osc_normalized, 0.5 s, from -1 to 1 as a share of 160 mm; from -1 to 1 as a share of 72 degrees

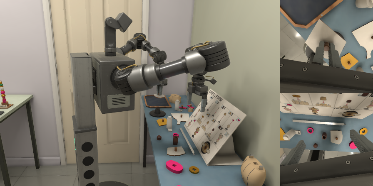R 442 -275 236, 0 0 -100, 0 -100 0, 110. L 481 238 146, -1 0 -100, 42 -91 0, 13. Base. Camera -211 -1133 627, 34 89 -30, 93 -36 2

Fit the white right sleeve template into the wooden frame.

[0.000, 0.000, 0.000, 0.000, 0.000, 0.000, -1.00, 0.227, 0.249, -0.150, -0.002, -0.001, -0.586, 1.00, 0.000, 0.000, 0.000]
